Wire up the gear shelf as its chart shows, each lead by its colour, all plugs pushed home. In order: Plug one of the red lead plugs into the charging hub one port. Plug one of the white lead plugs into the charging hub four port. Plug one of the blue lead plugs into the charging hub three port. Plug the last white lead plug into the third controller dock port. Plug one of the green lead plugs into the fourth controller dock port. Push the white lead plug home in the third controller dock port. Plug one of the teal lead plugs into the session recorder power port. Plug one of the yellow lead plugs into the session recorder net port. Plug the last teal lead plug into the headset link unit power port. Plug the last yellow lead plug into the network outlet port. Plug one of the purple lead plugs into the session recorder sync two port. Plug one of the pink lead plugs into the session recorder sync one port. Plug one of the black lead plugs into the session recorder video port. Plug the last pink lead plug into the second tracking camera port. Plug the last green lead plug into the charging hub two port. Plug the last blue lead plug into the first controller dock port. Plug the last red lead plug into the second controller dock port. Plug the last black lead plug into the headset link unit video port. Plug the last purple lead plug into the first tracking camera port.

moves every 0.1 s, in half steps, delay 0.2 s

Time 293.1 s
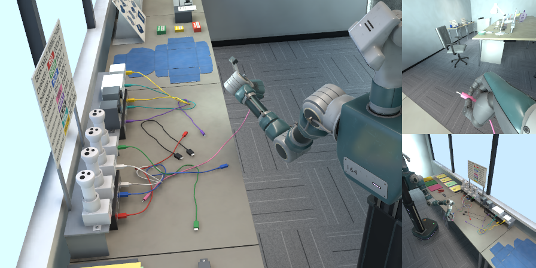C534 R540745678483573566597500525000t518535606i519555608m506545562r490543556l478542551e566736572

hold
R498498497
hold
hold
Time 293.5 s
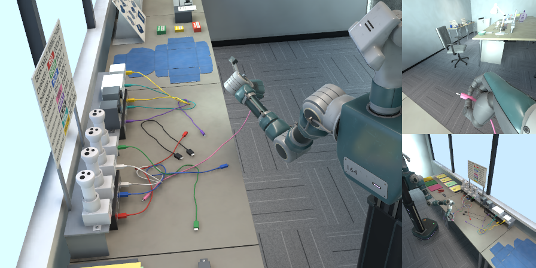C534 R540745678483573566597500525001t517535606i520555608m506545562r490544555l478542551e566736572

hold
B499499500
B493498500
B485496500
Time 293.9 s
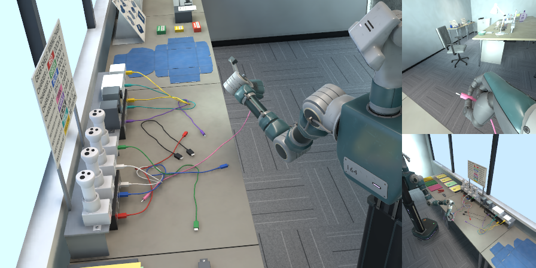C534 R540745678483573566597500525001t517535606i520555608m506545563r490544555l478542551e566736572

B475493500
B466490500
B459488500
B453487500
